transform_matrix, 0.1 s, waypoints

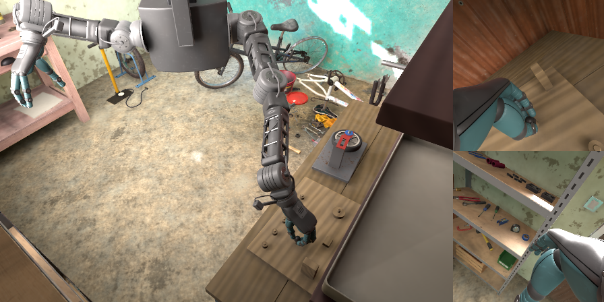R 454 -396 403, 9 12 -99, 85 -53 1, 96, tips 15 -12 123, 21 106 124, 4 106 125, -13 107 122. L 779 317 38, 0 -1 -100, -65 -76 0, 11, tips 16 -35 125, 24 -60 125, 7 -61 126, -10 -41 60. Base. Camera 1237 128 882, -71 -1 -70, 5 100 -6
right matrix: 0.527 0.845 0.089 0.454 0.837 -0.534 0.117 -0.396 0.146 0.013 -0.989 0.403; gripper: 0.096; thumb: 0.015 -0.012 0.123; index: 0.021 0.106 0.124; middle: 0.004 0.106 0.125; ring: -0.013 0.107 0.122
left matrix: 0.758 -0.653 0.000 0.779 -0.653 -0.758 -0.006 0.317 0.004 0.005 -1.000 0.038; gripper: 0.011; thumb: 0.016 -0.035 0.125; index: 0.024 -0.060 0.125; middle: 0.007 -0.061 0.126; ring: -0.010 -0.041 0.060
base: 0.000 0.000 0.000

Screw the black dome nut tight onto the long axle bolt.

left matrix: 0.758 -0.653 0.000 0.778 -0.653 -0.758 -0.006 0.318 0.004 0.005 -1.000 0.049; gripper: 0.000; thumb: 0.016 -0.042 0.123; index: 0.024 -0.058 0.125; middle: 0.006 -0.058 0.124; ring: -0.010 -0.042 0.059
base: 0.001 0.000 0.000
